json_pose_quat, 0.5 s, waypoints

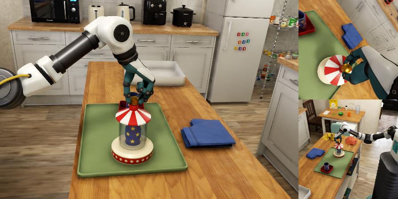R 521 -488 204, -17 4 -98, 96 -20 -17, 20, tips 15 29 124, 24 64 126, 7 64 125, -10 40 61, -21 40 55. Base. Camera 82 -1068 535, 59 69 -41, 77 -63 6
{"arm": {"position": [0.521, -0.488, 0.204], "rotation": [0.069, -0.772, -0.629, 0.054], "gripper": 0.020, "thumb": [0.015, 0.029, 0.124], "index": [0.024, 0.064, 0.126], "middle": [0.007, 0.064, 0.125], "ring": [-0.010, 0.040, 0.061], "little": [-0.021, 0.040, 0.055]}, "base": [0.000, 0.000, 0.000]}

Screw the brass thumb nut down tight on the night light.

{"arm": {"rotation": [0.086, -0.988, -0.124, 0.009], "gripper": 0.005, "thumb": [0.018, 0.043, 0.120], "index": [0.023, 0.057, 0.124], "middle": [0.006, 0.058, 0.123], "ring": [-0.010, 0.041, 0.058], "little": [-0.021, 0.041, 0.051]}}
